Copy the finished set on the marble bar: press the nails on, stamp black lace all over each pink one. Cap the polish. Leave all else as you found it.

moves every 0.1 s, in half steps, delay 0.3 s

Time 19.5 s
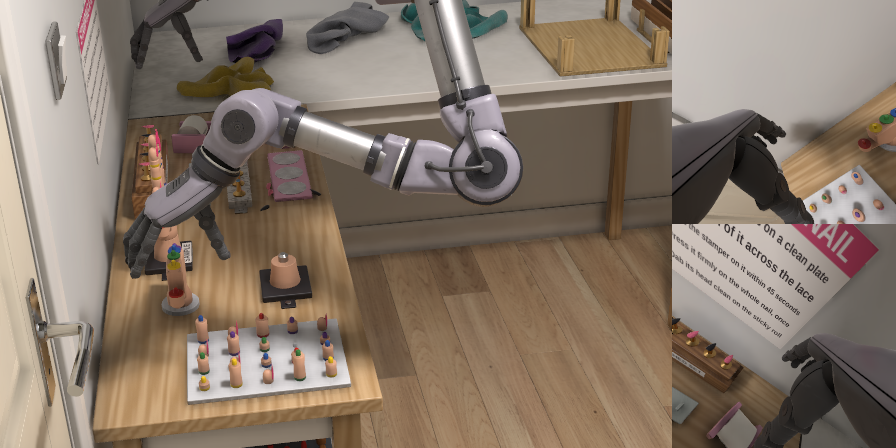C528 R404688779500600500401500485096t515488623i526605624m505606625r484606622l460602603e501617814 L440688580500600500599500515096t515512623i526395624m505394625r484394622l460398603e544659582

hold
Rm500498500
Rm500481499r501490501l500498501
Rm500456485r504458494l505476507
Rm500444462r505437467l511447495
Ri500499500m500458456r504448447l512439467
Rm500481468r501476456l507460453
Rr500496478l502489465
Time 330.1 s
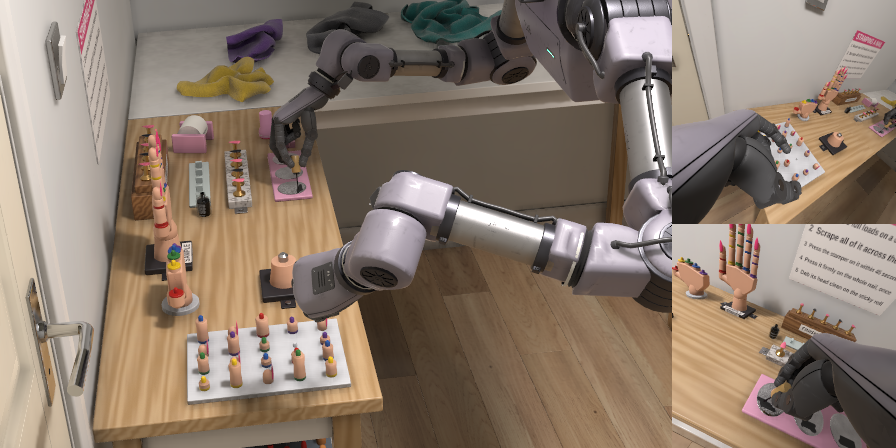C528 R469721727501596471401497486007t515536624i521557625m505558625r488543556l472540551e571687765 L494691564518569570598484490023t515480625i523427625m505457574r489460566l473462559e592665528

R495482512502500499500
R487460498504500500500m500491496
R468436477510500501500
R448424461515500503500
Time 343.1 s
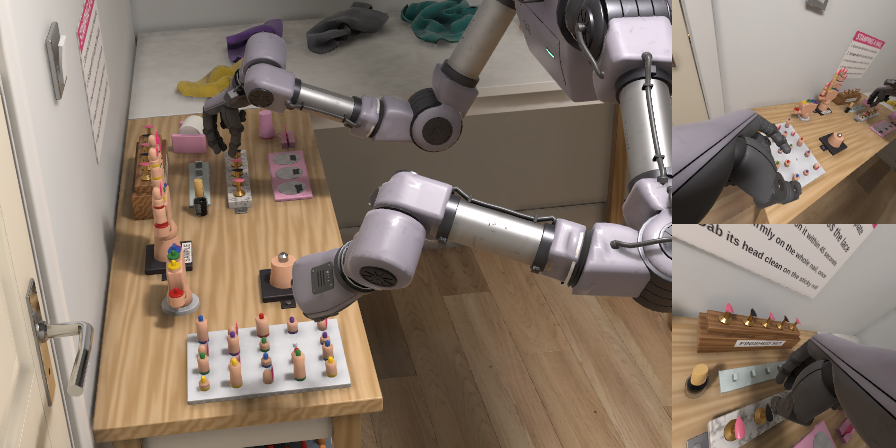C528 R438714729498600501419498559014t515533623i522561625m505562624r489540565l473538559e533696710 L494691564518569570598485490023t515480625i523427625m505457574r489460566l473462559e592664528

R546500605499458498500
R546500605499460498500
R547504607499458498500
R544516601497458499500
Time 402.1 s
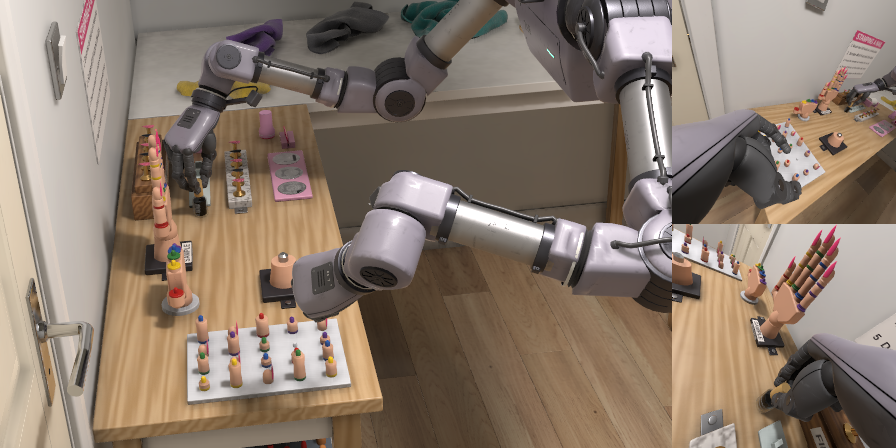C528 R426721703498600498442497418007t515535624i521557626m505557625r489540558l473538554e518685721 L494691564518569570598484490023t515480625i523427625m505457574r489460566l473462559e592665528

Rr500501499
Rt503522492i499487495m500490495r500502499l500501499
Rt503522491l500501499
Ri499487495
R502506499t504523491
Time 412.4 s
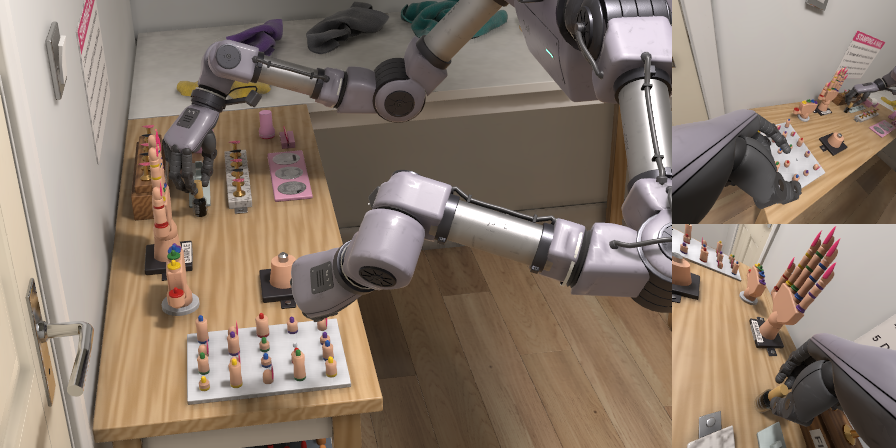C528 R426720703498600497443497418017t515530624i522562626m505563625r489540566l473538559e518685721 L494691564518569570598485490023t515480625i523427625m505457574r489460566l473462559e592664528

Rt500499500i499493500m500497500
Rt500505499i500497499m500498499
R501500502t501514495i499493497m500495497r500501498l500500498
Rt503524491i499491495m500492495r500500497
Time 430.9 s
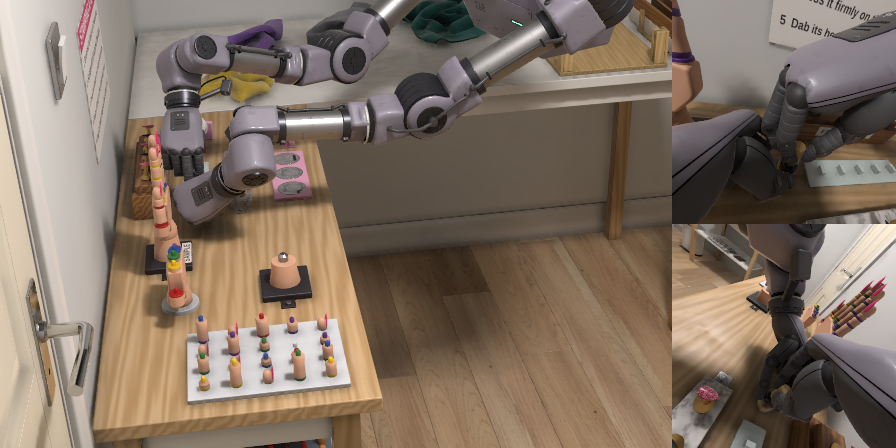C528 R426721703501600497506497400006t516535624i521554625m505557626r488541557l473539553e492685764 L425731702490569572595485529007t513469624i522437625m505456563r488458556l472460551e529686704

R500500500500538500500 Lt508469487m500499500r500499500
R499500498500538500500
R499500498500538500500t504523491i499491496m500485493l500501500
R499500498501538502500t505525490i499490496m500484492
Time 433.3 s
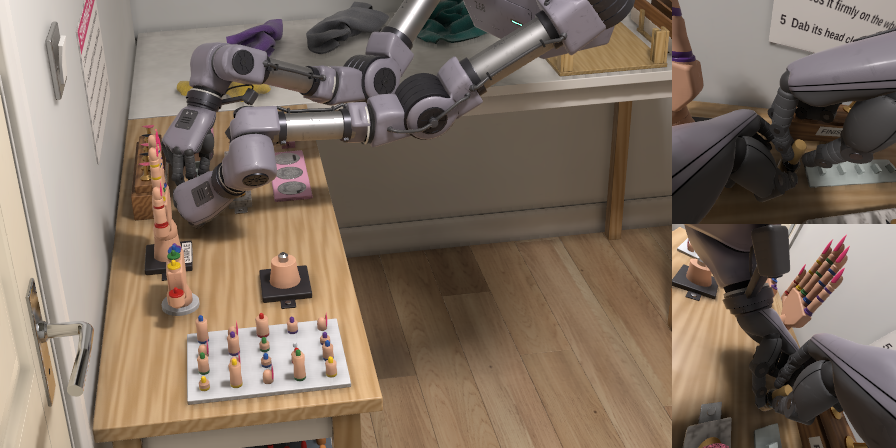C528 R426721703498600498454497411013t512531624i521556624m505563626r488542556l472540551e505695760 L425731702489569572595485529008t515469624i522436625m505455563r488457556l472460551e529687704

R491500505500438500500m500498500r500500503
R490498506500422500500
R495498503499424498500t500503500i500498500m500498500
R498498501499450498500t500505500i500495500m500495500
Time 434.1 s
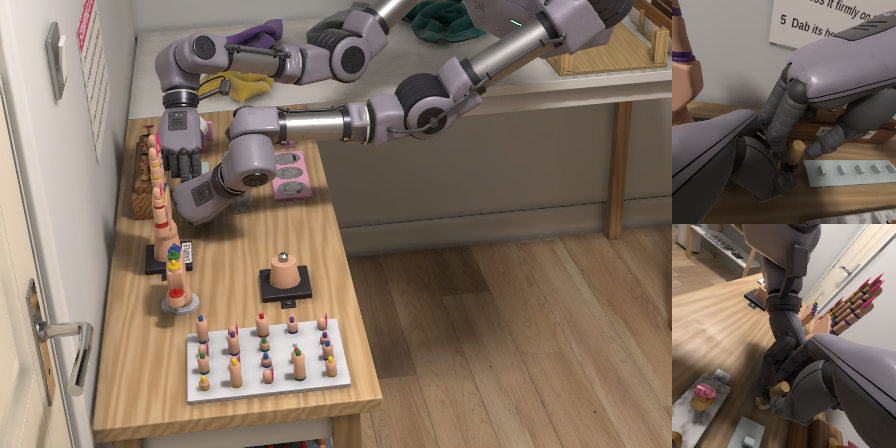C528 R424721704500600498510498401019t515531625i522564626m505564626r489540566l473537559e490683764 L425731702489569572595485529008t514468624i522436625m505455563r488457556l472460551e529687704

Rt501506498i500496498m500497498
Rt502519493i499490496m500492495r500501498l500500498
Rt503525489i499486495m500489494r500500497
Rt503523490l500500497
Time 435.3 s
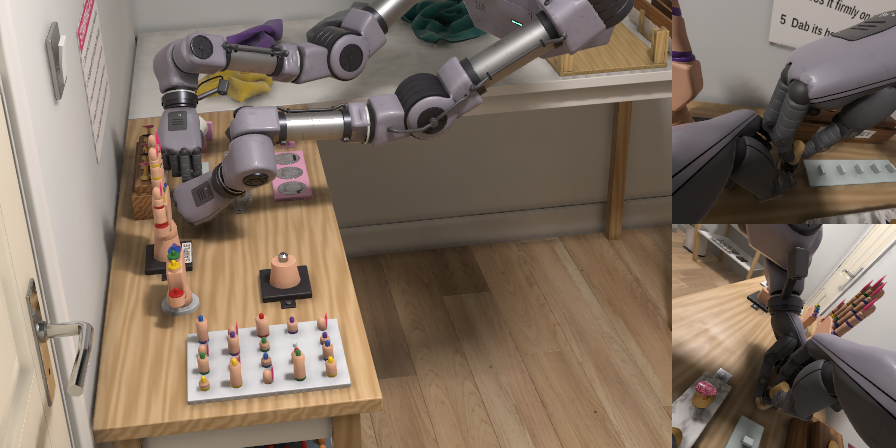C528 R425721704500600497511497401006t515537624i522559626m505558625r489540559l473537554e490683764 L425731702490569572595485529008t514468624i522436625m505455563r488457556l472460551e529687704

R503500501500536500500r500501499l500501498
R503500501500538500500 Lt508470487i497533483
R500500500500536500500
R500500500502536499500t506524490m500487494r500501499l500501499
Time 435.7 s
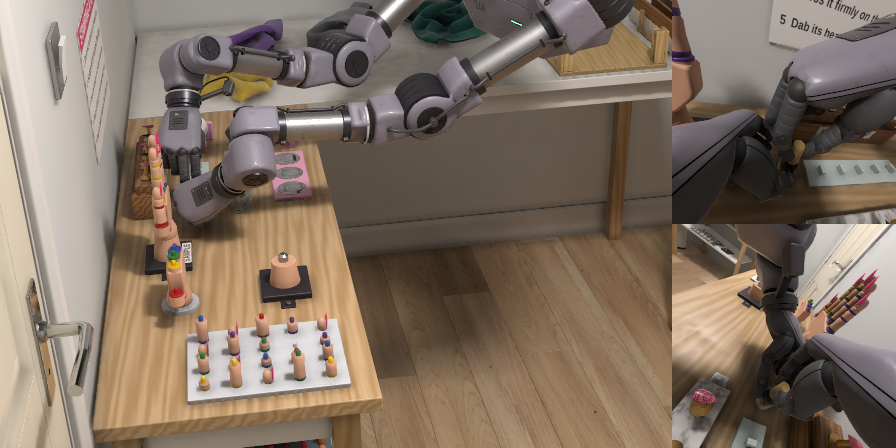C528 R425721704500600497498497400007t514537624i521559625m505558625r488541557l473538553e492686764 L425731702490569572595485528008t514468624i522436625m505455563r488457556l472460551e529686704

R500500500503538501500t508527488i499485494m500486492
R500500500501536502500t509531486i499484494m500484492
R500500500501526502500t510532485m500483491
R499500503500518500500i499485494
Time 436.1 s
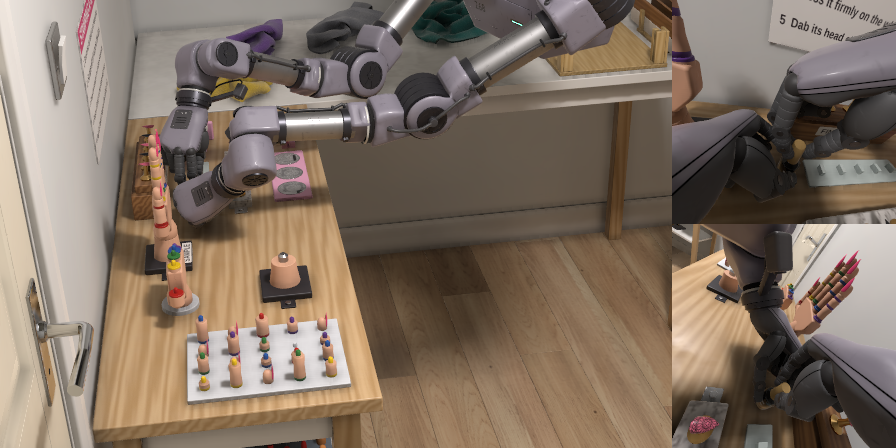C528 R425721704500600497471497404006t512536624i521557625m505558626r488542556l472540551e498692763 L425731702490569572595485528008t514468624i522436625m505455563r488457556l472460551e529686703

R501500502500514500500
R500502500502512499500
R500500500500498500500t512533484 L500500500500500500500
hold
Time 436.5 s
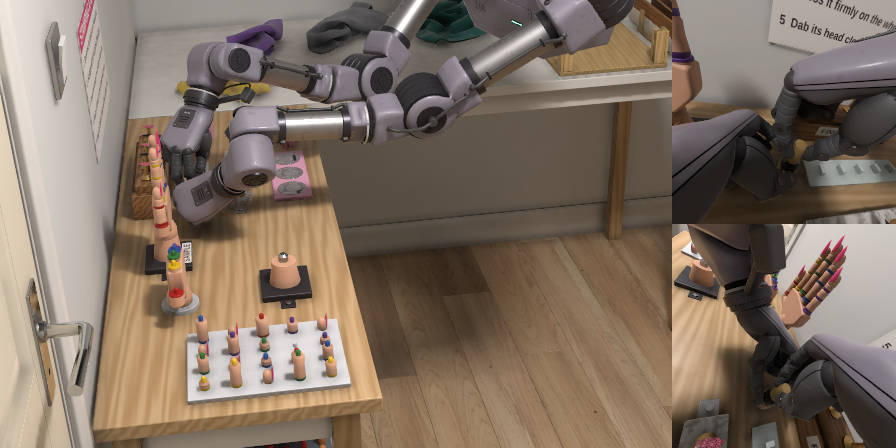C528 R425721704499600497455497411006t511536624i521556625m505558625r488543556l472540551e503695761 L425731702490569572595485528008t514468624i522436625m505455563r488457556l472460551e529686703

hold
hold
hold
R501498497500508500500
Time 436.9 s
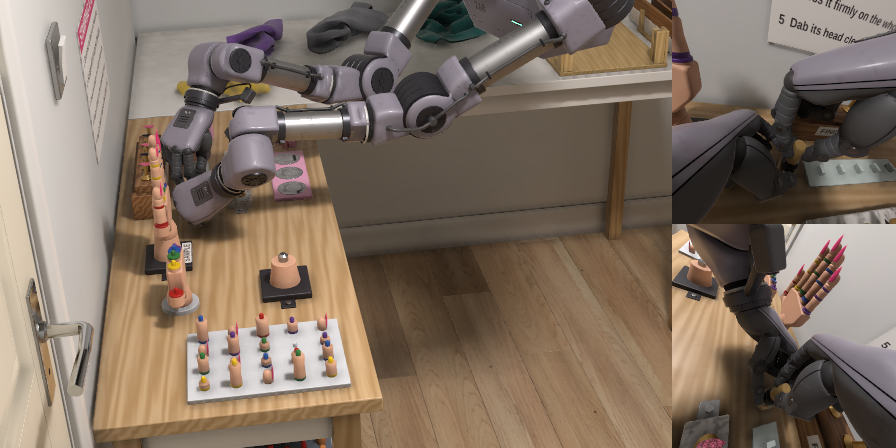C528 R425721704499600497455497411006t511536624i521556625m505558625r488543556l472540551e504695761 L425731702490569572595485528008t514468624i522436625m505455563r488457556l472460551e529686703

R501498495503516501500t513533484
R503498494503518501500
R500500500497496499500 L500500500500500500500
R498500504497488499500
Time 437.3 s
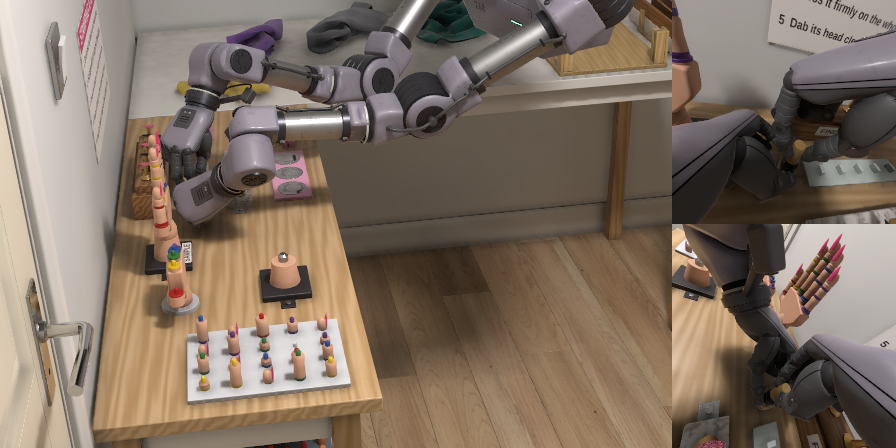C528 R425721704499600497452497413006t511536624i521556625m505558625r488543556l472540551e504695761 L425731702490569572595485528008t514468624i522436625m505455563r488457556l472460551e529686703

hold
hold
hold
R502498499500470500500
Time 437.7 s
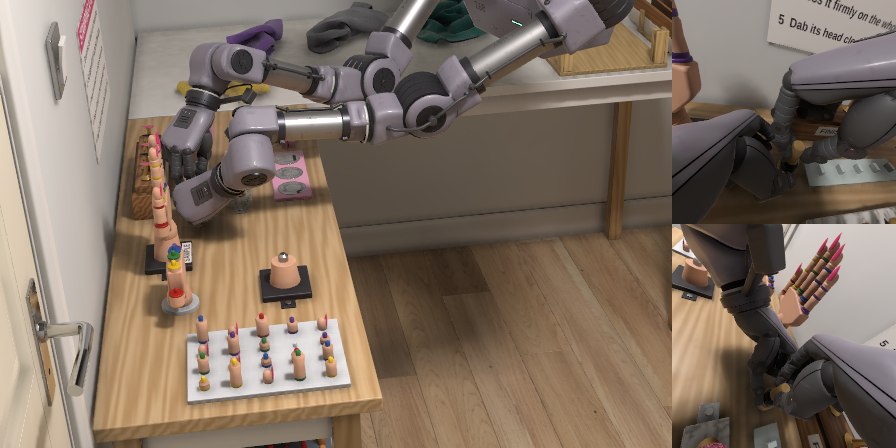C528 R425721704499600497452497412006t513536624i521557625m505558625r488543556l472540551e504695761 L425731703490569572595485527008t513468624i522436625m505455563r488457556l472460551e529686703

R502498496503444501500t510526489i499488495m500487493
R499498498501458502500t503509497i500495498m500496498
R501498497t498500500i500499500m500501500
R503500498499498498500t498499500i500499500
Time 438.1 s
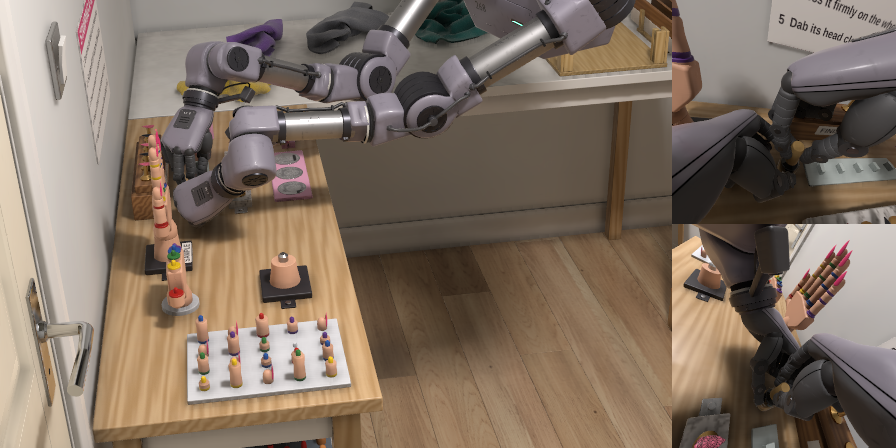C528 R425721704499600497466497406006t515536624i521558626m505558625r488543556l472540551e502695762 L425731702491569572595485527008t513468624i522436625m505455563r488457556l472460551e528686703

Ri500500499m500501500
Rt500500499i500500499m500501500
Rt500498499i500502499m500503499
Rt501494500i501507500m500507500r500499503l500499502
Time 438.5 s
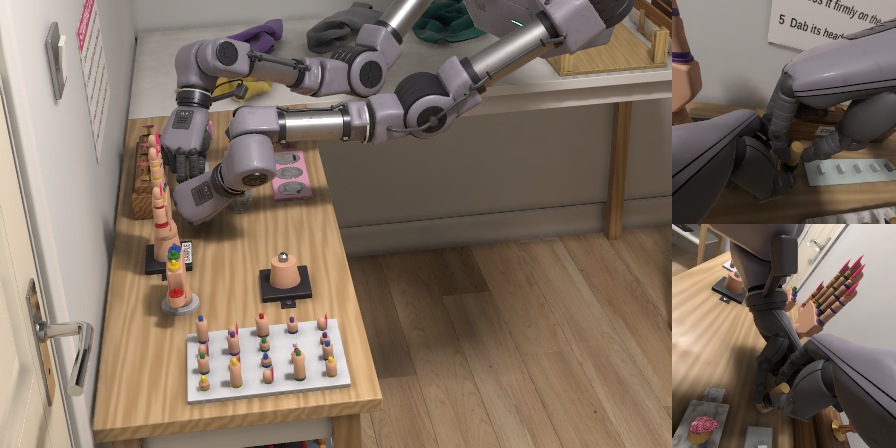C528 R426721703499600498478497402010t513534625i521559626m505559626r488543556l472540551e498692763 L425731702490569572595485528008t514469624i522437625m505455563r488457556l472460551e529686703

Rt502492500i501507500m500509500r500499505l501498505
Rt502495500m500505500r500499505l501497506
Rt501499500m500501500r500499506l500499505
Rm500498500r500499505l500500504
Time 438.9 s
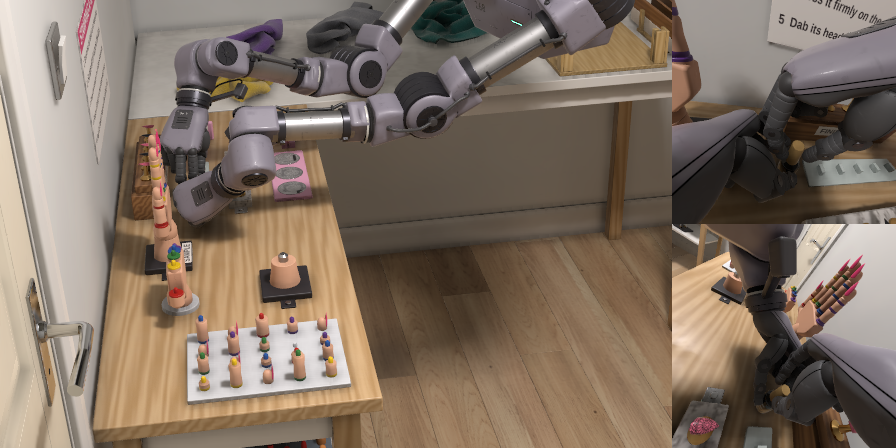C528 R426720703499600497478497402018t513530624i522563625m505564625r488542557l472539552e498691763 L425731702490569572595485528008t515469624i522436625m505455563r488457556l472460551e529686703

R500498500r500499504 Lt507476491i498526488
R500482500i500499500l500500502 Lt502492498i499509497
R500466504500502500500t500498500i500502500m500502500r500500501 Lt499500500i500499500
R503456526500518500500t500494500i501506500m500506500r500500501 Lt499500500
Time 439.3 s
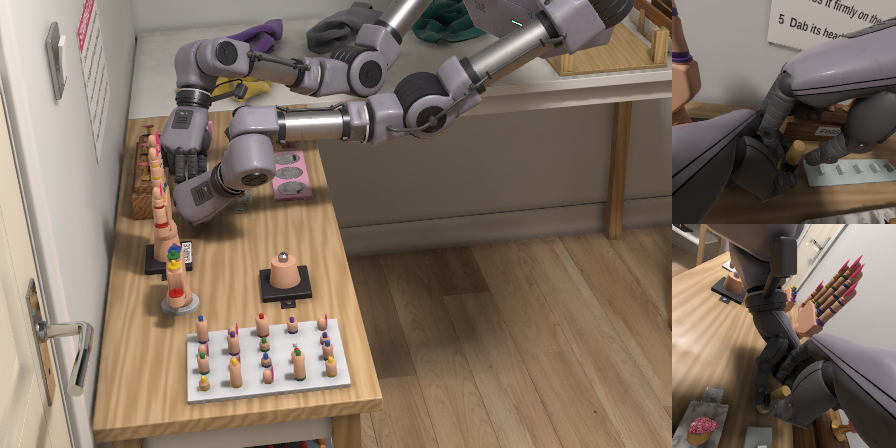C528 R426720703499600497478497402024t515527624i522566625m505566625r489541564l473538558e498692763 L425731702490569572595485528008t515469624i522436625m505455563r488457556l472460551e529686703

R506454554500536500500t500494500m500507500 Lt500500499
R509458580500550500500 Lt501501500i500500499
R510462594502560499500m500502500 L502500499t500503500i500498500
R510462598502564499500 L500490488t501508500i501493500m500501503r500501503l500501502
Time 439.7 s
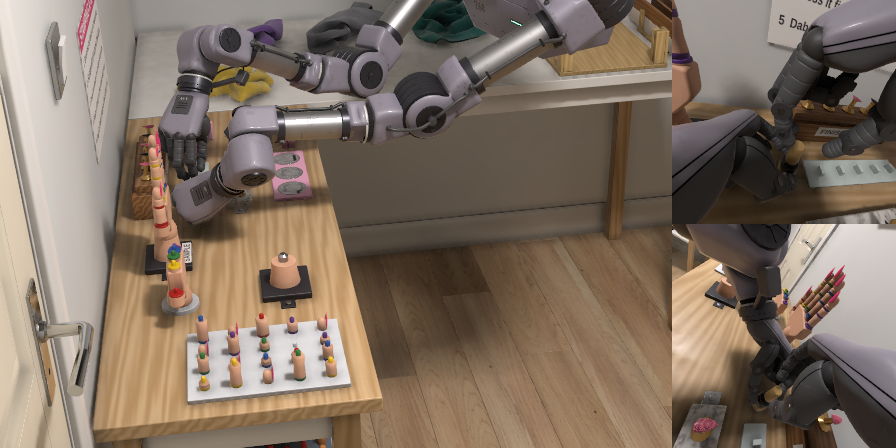C528 R426713707499600497470497405031t515524624i523570625m505569625r489540566l473538559e499692763 L425731702490569572595485528011t514471624i522434626m505455563r488457556l472460551e529686703

R511460600502566499500 L502476476t501509500i501491500m500502507r500502506l500501504
R510462598502564499500 L509460460i500494500m500502507r500503507l501502505
R509462601502566499500 L522450450t500503500i500499500m500501507r500502506l500501505
R510462598502564499500 L541444451m500500505r500501504l500501504
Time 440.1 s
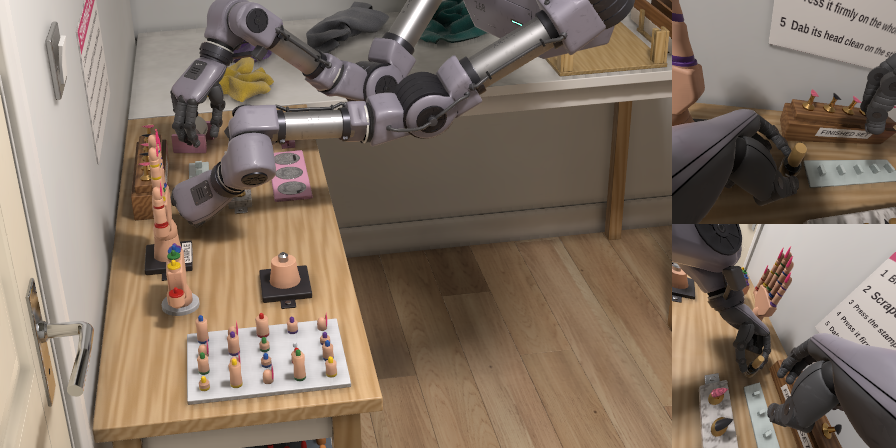C528 R428705726498600497433497426036t515521624i523572625m505573625r489540566l473538559e506701766 L425730701490569572595485528018t515476624i523430625m505455564r488457557l472461552e529686703

R510462598502564499500 L555440452r500500503l500500503
R508470578502550499500 L565440456
R504482551502534499500 L560446461
R502490527502518499500 L548456468m500500501
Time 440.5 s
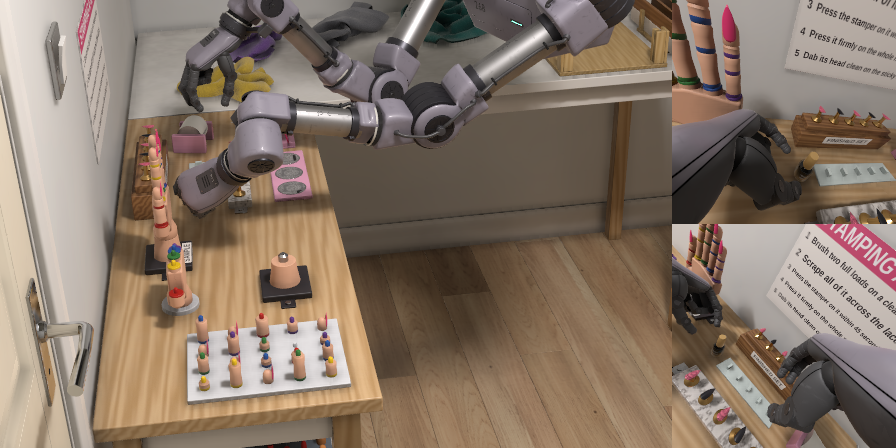C528 R430696747497600498406497465036t515521624i523572625m505573625r489540566l473538559e509705768 L431718691490569571595485528024t515481624i523427625m505457573r489460565l473462558e531689700

L531470478
L516486491
L505496497
hold
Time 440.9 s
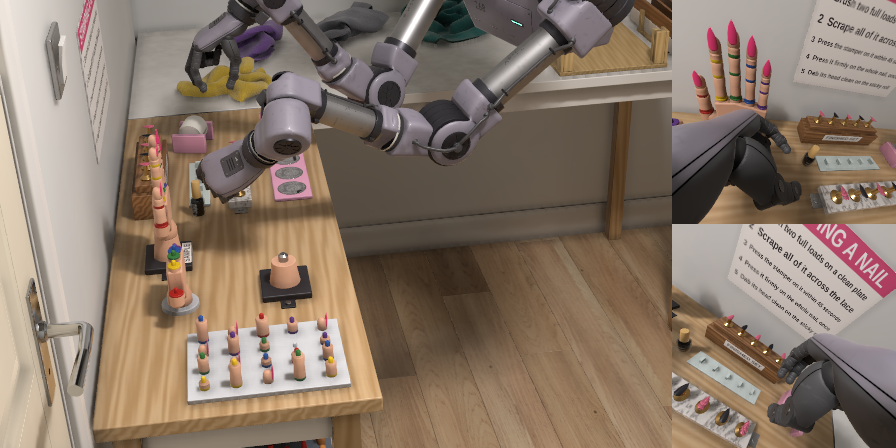C528 R431693756498600499401497486036t515521624i523572625m505573625r489540566l473538559e507705770 L443708684490569571595485528024t515481624i523427625m505457574r489460566l473462559e537696696

hold
hold
hold
hold
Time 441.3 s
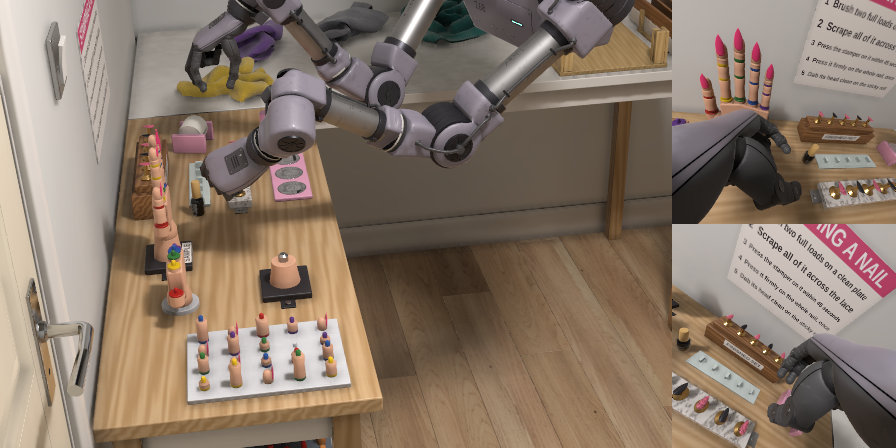C528 R431693756498600499401498486036t515521624i523572625m505573625r489540566l473538559e507705770 L444707683490569572595485528024t515481624i523427625m505457574r489460566l473462559e538697695

hold
hold
hold
hold
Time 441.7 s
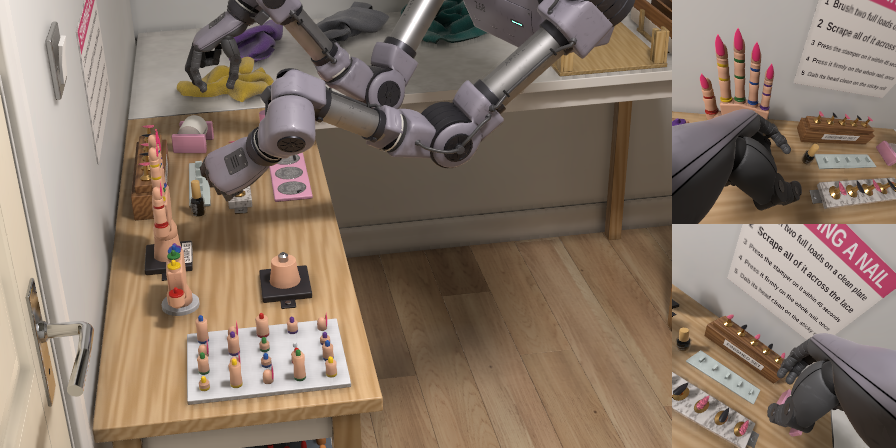C528 R431693756498600499401498486036t515521624i523572625m505573625r489540566l473538559e507705770 L444707683490569572595485528024t515481624i523427625m505457574r489460566l473462559e538697695

done
